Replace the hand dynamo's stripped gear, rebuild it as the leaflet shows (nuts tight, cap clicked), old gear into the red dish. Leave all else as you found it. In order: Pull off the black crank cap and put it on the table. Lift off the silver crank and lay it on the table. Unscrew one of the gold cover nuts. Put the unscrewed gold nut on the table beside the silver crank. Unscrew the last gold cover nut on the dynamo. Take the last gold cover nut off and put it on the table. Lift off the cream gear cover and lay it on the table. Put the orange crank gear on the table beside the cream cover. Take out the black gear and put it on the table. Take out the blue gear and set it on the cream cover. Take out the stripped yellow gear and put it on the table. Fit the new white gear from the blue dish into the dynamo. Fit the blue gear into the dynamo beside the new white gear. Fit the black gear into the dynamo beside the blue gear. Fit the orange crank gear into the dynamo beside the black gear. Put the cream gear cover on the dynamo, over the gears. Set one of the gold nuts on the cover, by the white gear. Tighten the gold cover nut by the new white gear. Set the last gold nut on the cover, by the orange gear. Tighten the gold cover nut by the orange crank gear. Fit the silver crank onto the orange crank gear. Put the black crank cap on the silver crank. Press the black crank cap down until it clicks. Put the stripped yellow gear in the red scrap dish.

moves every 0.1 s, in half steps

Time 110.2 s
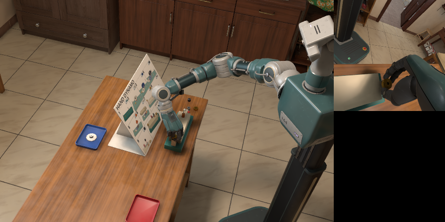C544 R531849562500600499563500422017t516530624i524563626m506562625r490543556l478542551e583780614

hold
hold
Rt500507498i499494498m500497499
R500498497503510500500t500502500i500498500m500499500
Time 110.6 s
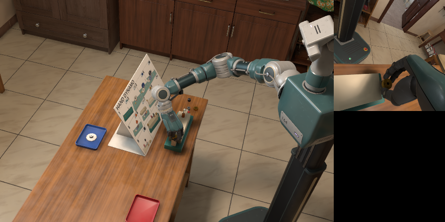C544 R531849562500600500563500422018t515530624i524563626m506563625r490543556l478542551e583781613

R500498497501548501500t500499500i500501500m500501500
R500498497500588500500t500498500i500501500m500501500
R501498499499610501500t500498500i499501500m500502500
R501498499499610501500t500498500i499501500m500502500
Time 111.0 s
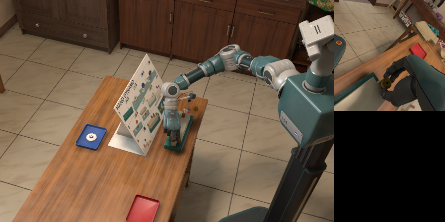C544 R530849562500600501505501400022t515528624i524566626m506565625r490543556l478542551e591775621

R503498497499596501500
R501498496500578503500i500501499e518438530
R501498496500570503500
R503498494499564501500i500502500m500501500r500498504l500498504e506460514
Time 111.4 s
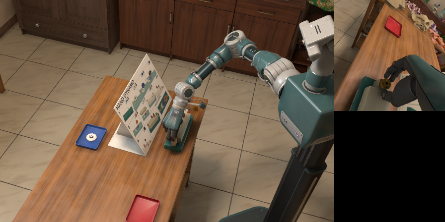C544 R530849563501600501450502413024t515527624i524567625m506566625r490543556l478542551e596761628

R505500491496560502500i500501500r500499503l500499503e537518507
R505500494496560502500l500499502e573578497
R504500498499562501500r500500502l500500502e589608484
R503500500501576501500
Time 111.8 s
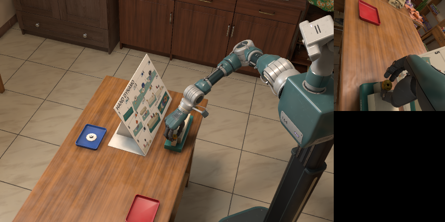C544 R531849562500600500418500442026t515526624i524568625m506567625r490542560l478541554e608773628

R501500499501594501500
R501500499500606500500r500500502l501500501
R501500499500612500500
R501500499500616500500r500500502l501499502
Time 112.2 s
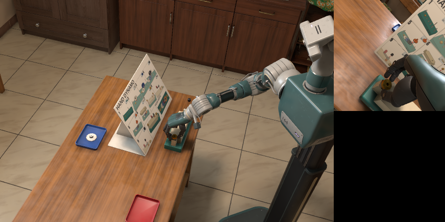C544 R531849563500600500400500504026t515527624i524568625m506567625r490542562l478540556e624802609

R503500497501616501500r500500502l501499503
R504500496501616501500e473580355
R503502494500616500500r500499501
R503502494500586500500r500499501
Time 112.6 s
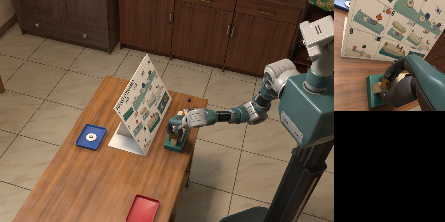C544 R531849563499600499443500582026t515526624i524568625m506567625r490541564l479539558e620820579

R504500493501542499500
R504500496r500499501
Rr500499501
Rl500500501
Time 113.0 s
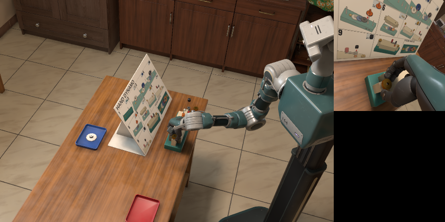C544 R531849562500600500451499587026t515527624i524568625m506567625r490540565l479539559e618822572

Rr500500501
Rt500503500i500496500m500497500
Rt500505500i500495500m500495500
R503498500500498500500i500495500
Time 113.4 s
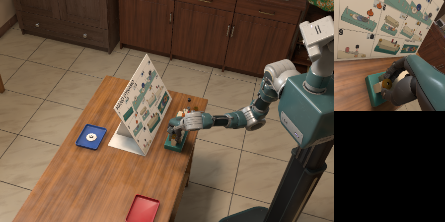C544 R531849562500600500451500587020t515529624i524564626m506564625r490540566l479539560e617822572

R503498500500496500500t500501500i500496500m501500500
R503500500500486500500t500503499i499498499m500499499
R501500499500450500500t501508497i499496498m500497498r500500498l500500498e522482561
R501498499500414497500t501512497i499495498m500495498r500500497
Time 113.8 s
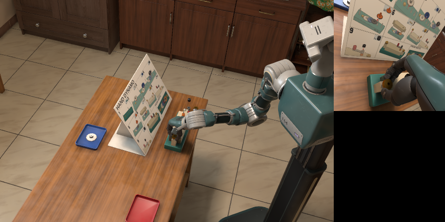C544 R531849562500600501431500573018t515530624i524563625m506564625r490540565l479539559e620821578

R503498500500396497500t501509498i500496499l501500497e533440632
R500498500500392500500t500510498r500500497
R500498497500392500500t499510497r500500497l501501498
R500498497500392500500i499496499l500500498
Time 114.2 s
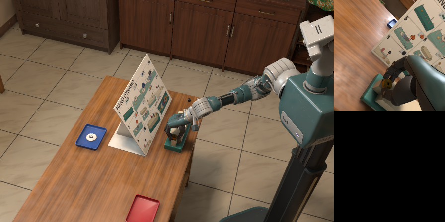C544 R531849563501600501400501504018t516531624i524563625m506563625r490540561l479540556e624806604

R500498497499390499500r500500497l500500498
R498496496499394499500
R498496496499410499500r500501497l500501498
R498496496497426500500
